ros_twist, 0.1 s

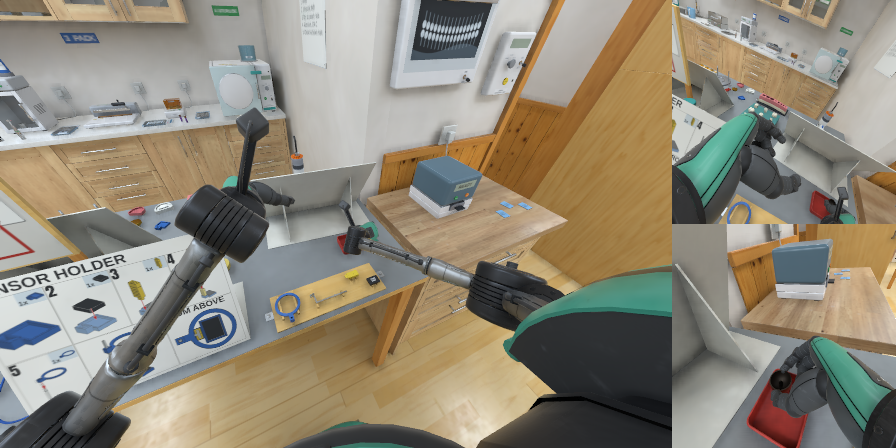R 622 -308 52, 67 9 -74, 13 -99 0, 17, tips 14 25 124, 15 69 125, 7 45 63, -10 42 56, -22 41 51. L 467 -43 370, 55 -62 -57, -75 -66 0, 34, tips 15 -13 124, 15 -80 126, 6 -43 74, -10 -40 66, -22 -39 59. Base. Head -20 40. Camera 86 -29 610, 71 -26 -65, -34 -94 0

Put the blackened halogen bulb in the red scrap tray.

right_twist: {linear: {x: 0.003, y: -0.002, z: -0.021}, angular: {x: 0.00, y: 0.00, z: 0.00}}
right_gripper: {position: 0.002}
right_thumb: {thumb_x: 0.000, thumb_y: 0.000, thumb_z: 0.000}
right_index: {index_x: 0.000, index_y: 0.000, index_z: 0.000}
right_middle: {middle_x: 0.000, middle_y: 0.000, middle_z: 0.000}
right_ring: {ring_x: 0.000, ring_y: 0.000, ring_z: 0.000}
right_little: {little_x: 0.000, little_y: 0.000, little_z: 0.000}
left_twist: {linear: {x: 0.000, y: 0.000, z: 0.000}, angular: {x: 0.00, y: 0.00, z: 0.00}}
left_gripper: {position: 0.033}
left_thumb: {thumb_x: 0.000, thumb_y: 0.000, thumb_z: 0.000}
left_index: {index_x: 0.000, index_y: 0.000, index_z: 0.000}
left_middle: {middle_x: 0.000, middle_y: 0.000, middle_z: 0.000}
left_ring: {ring_x: 0.000, ring_y: 0.000, ring_z: 0.000}
left_little: {little_x: 0.000, little_y: 0.000, little_z: 0.000}
cmd_vel: {linear: {x: 0.000, y: 0.000}, angular: {z: 0.00}}
head: {pan: 0.00, tilt: 0.00}
